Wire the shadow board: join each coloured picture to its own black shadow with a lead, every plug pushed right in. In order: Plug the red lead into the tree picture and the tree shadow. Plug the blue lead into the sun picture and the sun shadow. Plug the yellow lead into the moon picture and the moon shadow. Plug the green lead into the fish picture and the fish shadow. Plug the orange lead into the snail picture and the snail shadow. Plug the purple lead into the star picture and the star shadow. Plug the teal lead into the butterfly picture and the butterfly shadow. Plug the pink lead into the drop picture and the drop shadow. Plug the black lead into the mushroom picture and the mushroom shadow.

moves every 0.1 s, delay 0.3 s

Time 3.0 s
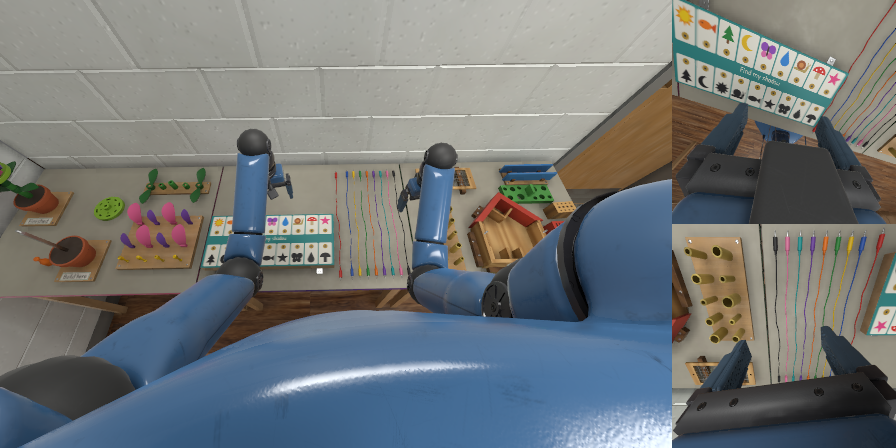C562 R567683361500600500402500480094e556648285 L452674363500600500598500520094e448638286

hold
B501504498
B505514494
B510528488
B514540482
B517549479
B520554477
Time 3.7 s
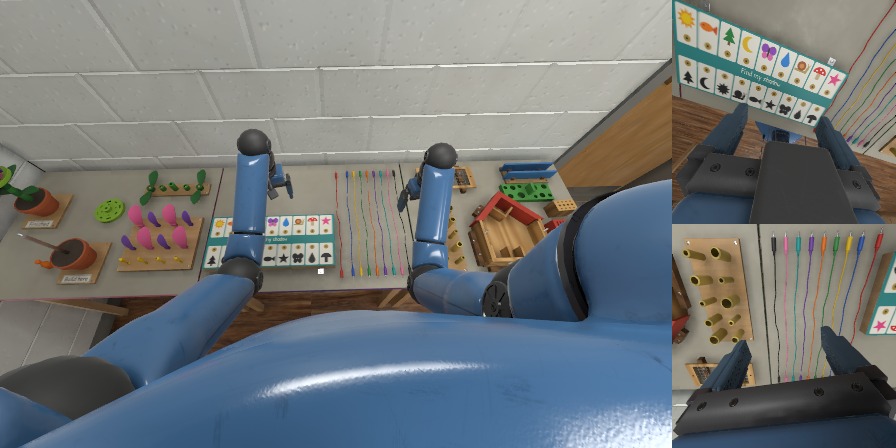C562 R566683361499600500402499480094e555648286 L451674363499600500598501520094e447638286

R497499500 B520555476
B519551477
B516544480
B512534484
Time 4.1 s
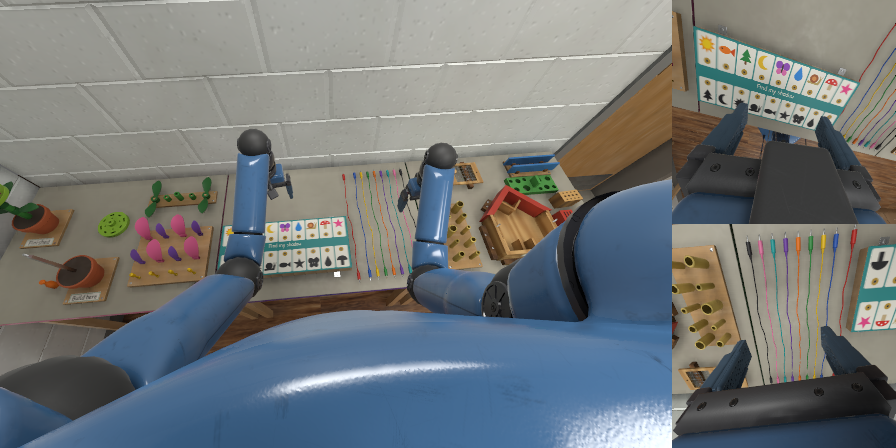C562 R568683361500600500402500480094e560648286 L452674363500600500598500520094e452638286

B507522489
B503509495
hold
hold
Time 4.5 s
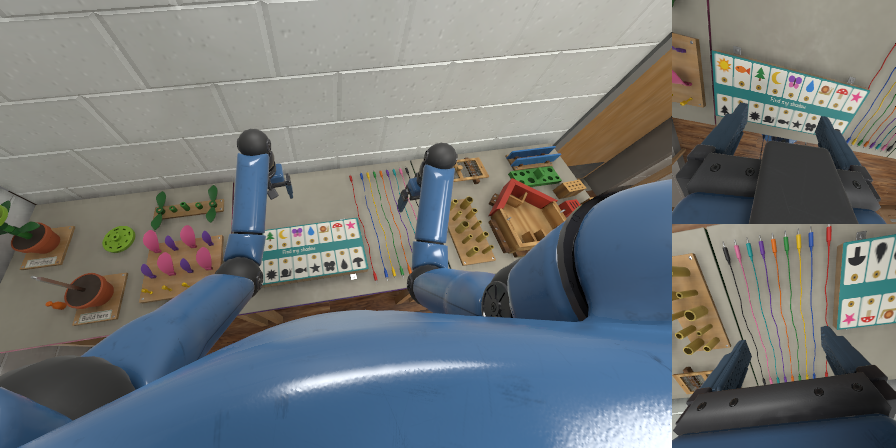C563 R568683360500600500402500480094e558648285 L452674363500600500598500520094e451637286

hold
hold
hold
hold
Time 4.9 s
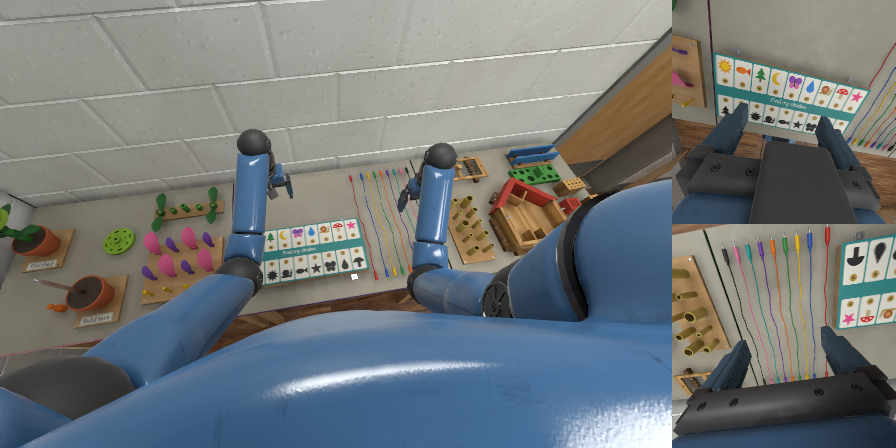C562 R567683361500600500402500480094e556648286 L452674363500600500598500520094e448637287

hold
L501499499
hold
R501500500500500500460 L502499500500500500460
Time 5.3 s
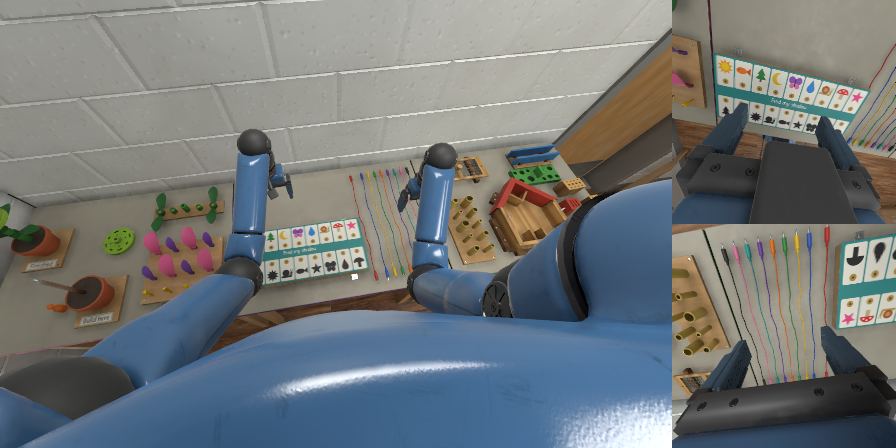C562 R568683361500600500402500480094e556648285 L452674363500600500598500520094e449637286

R500500505501497499460 L505500502501501500460
R500499511503493499460 L509500505502502501460
R500497518504489498500 L516497507503502502500
R501494525504485497460 L525493508503503502460
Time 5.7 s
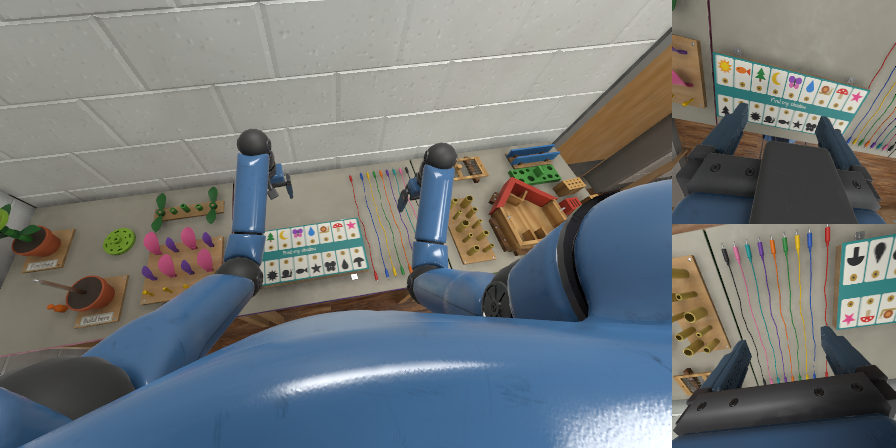C562 R567683361500600500402500479094e555648285 L452674363500600500598500520094e448638286

R502490532503480496460 L533490509503505503460
R503487537503476495460 L539487509503506504466
R503484540504473495500 L541484508503506504500
R502482542504472495500 L542483508503506505500
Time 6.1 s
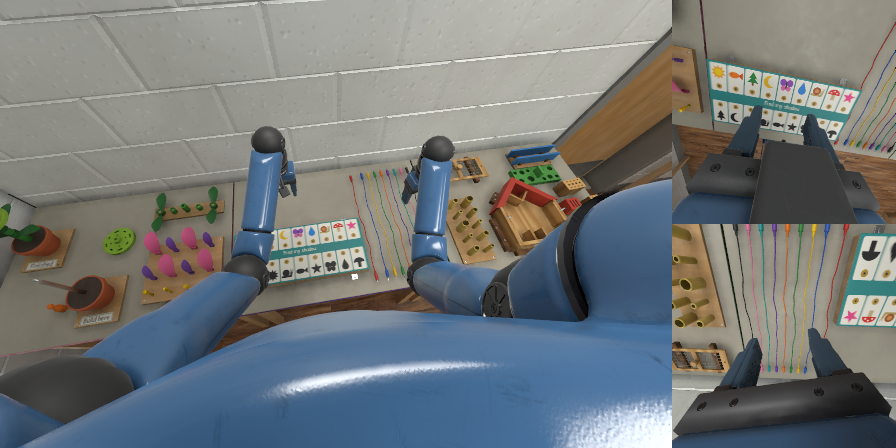C562 R568681368503600505407504464063e556647290 L460673366498600504599501517057e452637288

R502481542504472495500 L542483507502505506500
R502480540504471494500 L541482506502505506500
R503480539504471495500 L538482505502505507500
R503480538504471496500 L536483505502504509500
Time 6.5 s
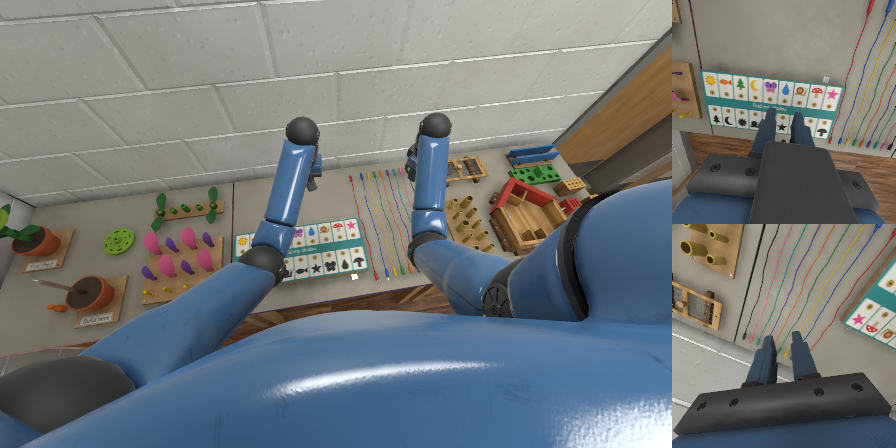C562 R569674388507599513433514427023e556641303 L479665370490599509599509507023e461632291

R503479536505470496500 L533485503502503510500
R502480534506470496500 L529487502501502510500
R501480532506470497500 L524489500500500510500
R500480530506470498500 L519491498500499510500
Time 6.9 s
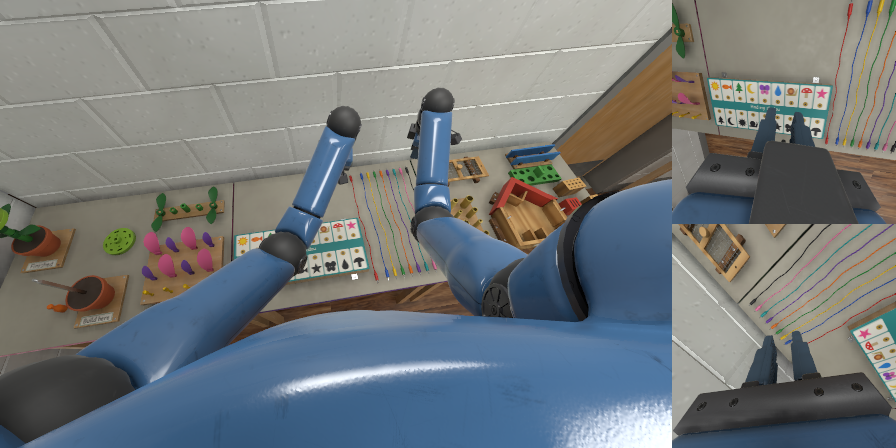C562 R570665406506597522472523407023e558632315 L496658372479597513598521501023e474625296

R498482527507470500500 L514497496500498509500
R497484525507470501500 L509502494500497508500
R494486523507470501500 L504508491500497507500
R490487522506470501500 L500513488501497506500
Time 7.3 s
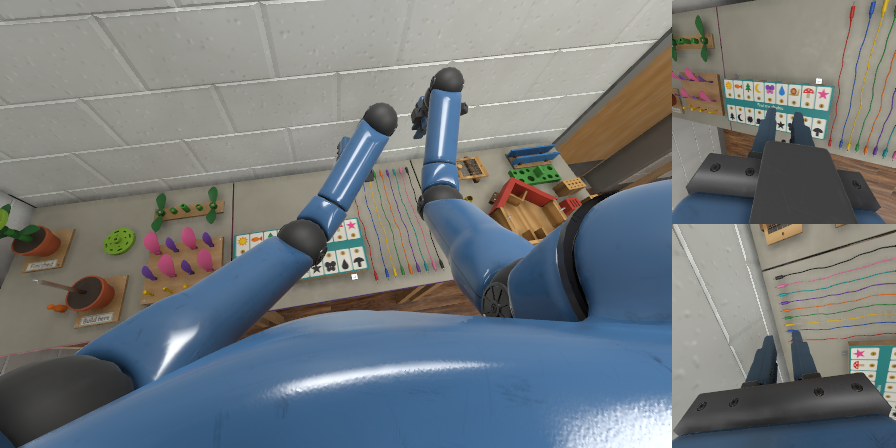C562 R570657420497595531518531407023e560623324 L506654372464592513593536501023e484616298

R483490523503471499500 L498521485501496504500
R477492523501474495500 L498526483501496504500
R472494519499480491500 L501526483500497505500
R472497514497486488500 L506524486500498505500
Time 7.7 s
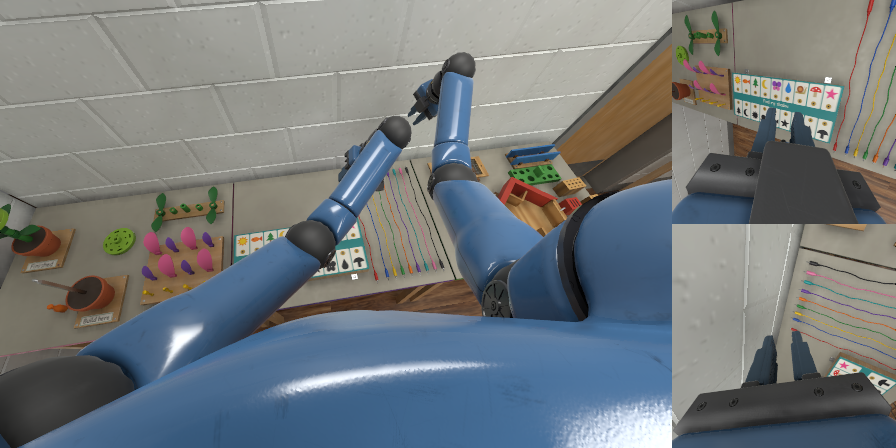C562 R567651431480592534556539427023e564614331 L508658368454588512589546506023e489614297

R468500510497489485500 L512522485500498504500
R460504505498489481500 L517522480497497501500
R453508501501488478500 L522521474495496496500
R449513498503488478500 L526518469492495490500
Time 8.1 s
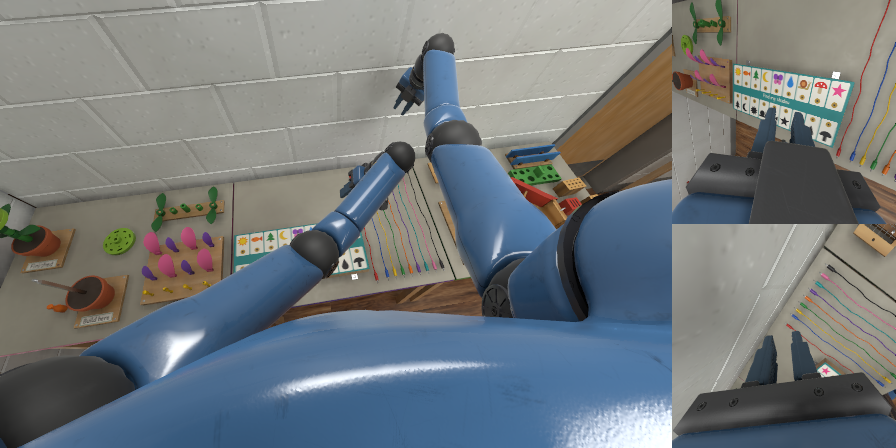C562 R555649438485595526579527446023e559595342 L510670361447584510585552510023e491617293

R450518494504487480500 L529516463490496484500
R454519492504485482500 L532513459490497480500
R460521490502484485500 L533510456490497478500
R467519490501484489500 L533506456489498478500
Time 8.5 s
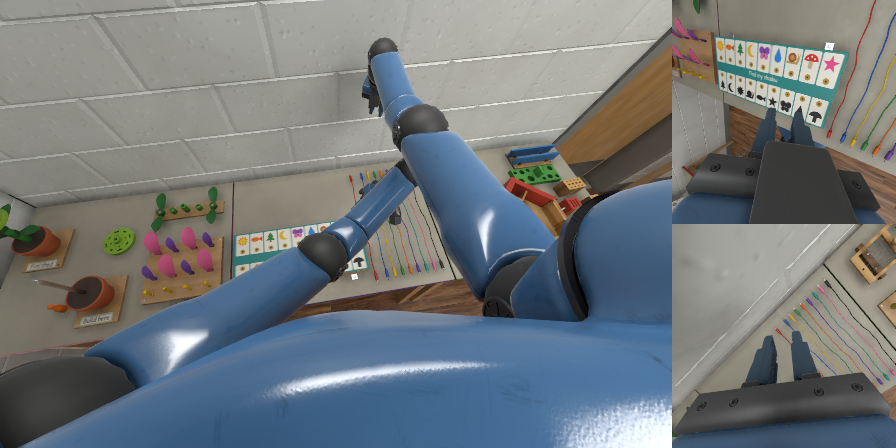C562 R534654439511595528593500462023e541588344 L520679349455589498589545511023e494616291

R475518490501485492500 L531502459490499480500
R482516492500488493500 L526497465491499483500
R487512494500491495500 L519495472492499487500
R492508496500494497500 L512495480494500491500
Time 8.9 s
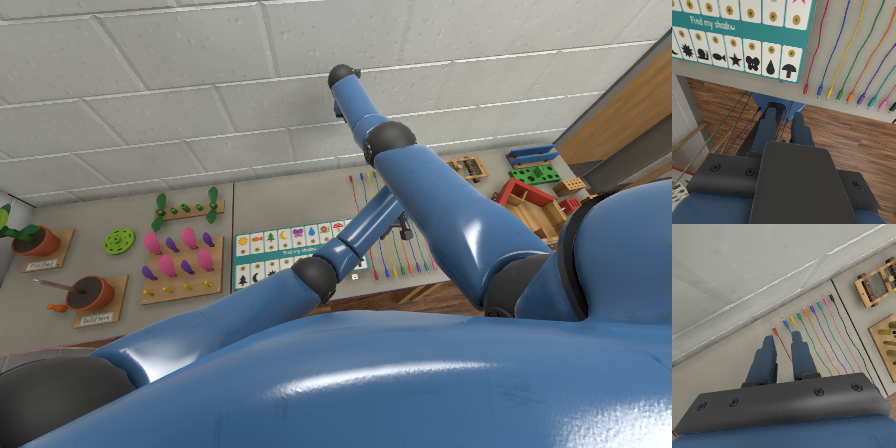C562 R518663435523591535597481485023e528593340 L535683330485597483598517509023e490627283

R496506497500497498500 L507495488496500495500
R498501499 L503497495
hold
hold
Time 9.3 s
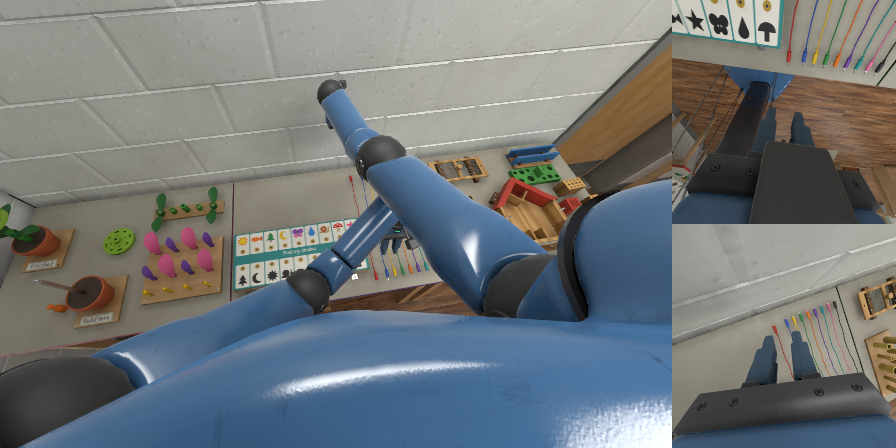C562 R512668432525589538596474497023e524599336 L542681319501596473600501509023e486632278

hold
R500502500e500500501 L500501500
R500506500e500504501 L500506500e500507500
R500511500e500511500 L499511500e500512499
R500516500e500517500 L499516500e499517499
